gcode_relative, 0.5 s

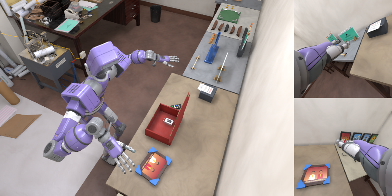R 450 -355 308, 32 23 -92, 80 -59 12, 39, tips 69 87 87, 33 137 104, 6 147 110, -22 139 104. L 345 554 144, 21 27 -94, -73 -60 -34, 49, tips 69 -88 87, 34 -146 93, 6 -157 97, -23 -148 93. Base. Camera 728 -686 1269, -27 58 -77, 90 43 1

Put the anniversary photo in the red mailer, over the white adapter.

T1 G91 G1 X51.3 Y50.7 Z-80.6 A21.6 B11.6 C-15.8 S39.4
T2 G91 G1 X0.0 Y0.0 Z0.0 A0.0 B0.0 C0.0 S49.0
